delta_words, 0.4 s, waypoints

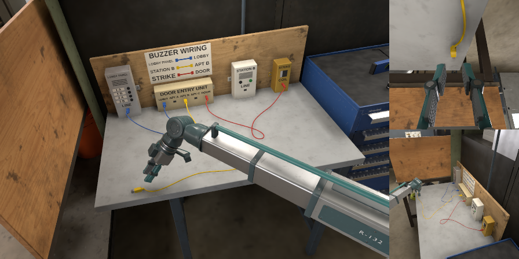R -231 748 642, -60 79 -16, 26 0 -97, 26. Base. Camera 824, -6 65 76, 100 9 0

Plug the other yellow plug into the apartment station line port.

R left 38 down 54 near 9 cw 1 B500500500
